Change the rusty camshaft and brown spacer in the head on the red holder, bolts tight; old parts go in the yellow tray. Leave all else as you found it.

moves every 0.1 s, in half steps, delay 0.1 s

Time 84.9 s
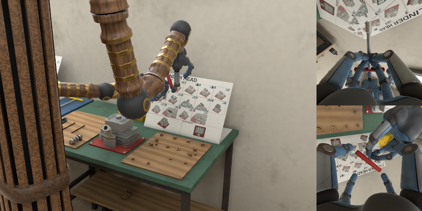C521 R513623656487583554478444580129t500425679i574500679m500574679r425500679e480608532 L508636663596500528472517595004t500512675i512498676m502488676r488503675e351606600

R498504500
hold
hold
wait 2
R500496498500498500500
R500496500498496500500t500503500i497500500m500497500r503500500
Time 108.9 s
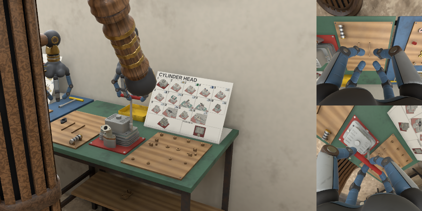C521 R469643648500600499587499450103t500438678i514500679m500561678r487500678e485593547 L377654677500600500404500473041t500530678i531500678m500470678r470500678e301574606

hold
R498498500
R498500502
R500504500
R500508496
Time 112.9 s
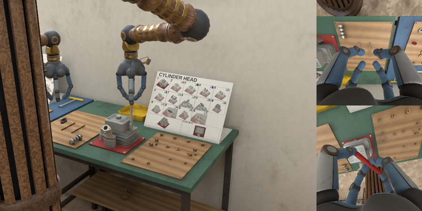C521 R471643647500600500501500400103t500438678i514500679m500561678r487500678e530550563 L377654677500600500404500473041t500530678i531500678m500470678r470500678e301574606

R498494490500578500500
R496498488500592500500e490534484
R498498488500594500500e488534484
R496498490500596500500e482538484
R494498490500598500500e478540484
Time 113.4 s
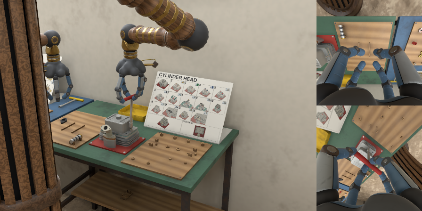C521 R470642645500600500426500433103t500438678i514500679m500561678r487500678e528559558 L377654677500600500404500473041t500530678i531500678m500470678r470500678e301574606

R492498492500600500500e476540486
R492498494500600500500e472540486
R492498494500598500500e468540488
R490498496500598500500e466540489
R490498498500600500500e462540491
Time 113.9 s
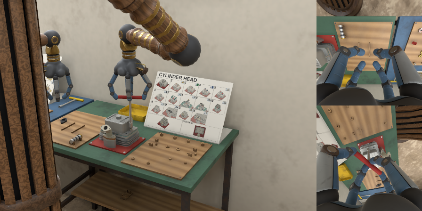C521 R468642644499600500403499523103t500438678i514500679m500561678r487500678e520571553 L377654677500600500404500473041t500530678i531500678m500470678r470500678e301574606

R492498500500602500500e460536493
R494498500500604500500e460534495
R492500502500604498500
R494500504500604498500
R496498504500604500500
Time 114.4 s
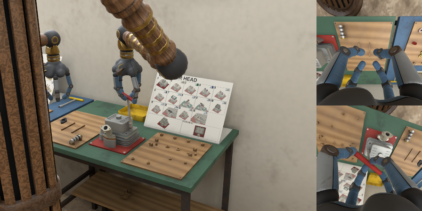C521 R466642645500600500467500594103t500438678i514500679m500561678r487500678e509582550 L377654677500600500404500473041t500530678i531500678m500470678r470500678e301574606

R498498504500604500500e462522497
R498498504502604500500t501530491m502459486r533500475
R502498506502604498500
R504498504500604498500
R504498504500604500500e468512502
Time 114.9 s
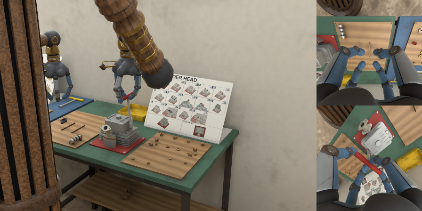C521 R466642648500600500563500578103t500438678i514500679m500561678r487501678e497588549 L377654677500600500404500473041t500530678i531500678m500470678r470500678e301574606

R504498502502604500500
R506496502502604498500
R508498500500604500500
R508498498500604500500e476508500
R508498496500604498500e478508498
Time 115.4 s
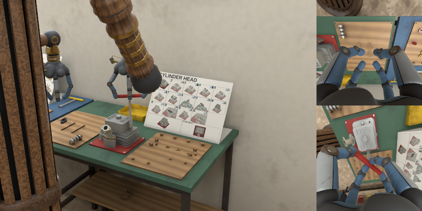C521 R468642649499600500599501488103t500438678i514500679m500561678r487501678e489592548 L377654677500600500404500473041t500530678i531500678m500470678r470500678e301574606

R508498496502586498500e478506498
R502502496502544500500
R500504496500512500500
R500506496
R500506498
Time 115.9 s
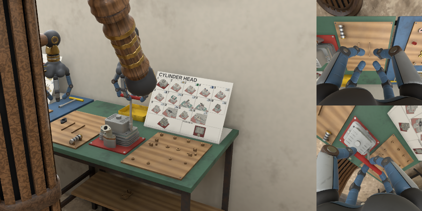C521 R469644648499600500586500449103t500438678i514500679m500561678r487501678e486593547 L377654677500600500404500473041t500530678i531500678m500470678r470500678e301574606

R500504498
Rt501529491i461500470r533499475
hold
hold
R496496496502454500500
R492498498502408500500
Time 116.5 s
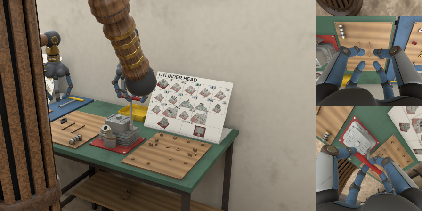C521 R469645649500600500593500463103t500438678i514500679m500561678r487501678e486593547 L377654677500600500404500473041t500530678i531500678m500470678r470500678e301574606

R490498498500394500500
R492498494500394500500e534484511
R492496494500394500500e538482509
R494496492500394502500e534482509
R496496490500394502500e534482509
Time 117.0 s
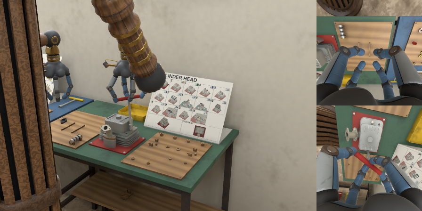C521 R466645648500600500580500560103t500438678i514500679m500561678r487500678e495589548 L377654677500600500404500473041t500530678i531500678m500470678r470500678e301574606

R496496490500394500500e536480509
R498496490500394500500e536476511
R498496490500396500500e538474509
R500496490500396500500e540474509
R502496490500394500500e542472511
